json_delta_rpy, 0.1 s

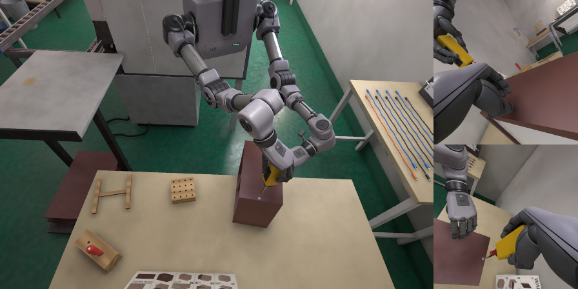R 714 -119 1246, 1 -5 -100, 75 66 -2, 29, tips -11 22 119, 22 60 123, 5 72 125, -14 81 122, -32 66 109. L 651 -23 1083, 2 -47 -88, -2 88 -47, 19, tips 14 -28 124, 22 -62 125, 5 -62 125, -12 -63 122, -32 -64 110. Base. Camera 970 -462 1855, -55 27 -79, 41 91 3

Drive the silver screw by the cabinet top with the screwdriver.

{"right": {"grip": 0.15}, "left": {"grip": 0.22, "thumb": {"thumb_x": 1.0, "thumb_y": -2.3, "thumb_z": 0.0}}}
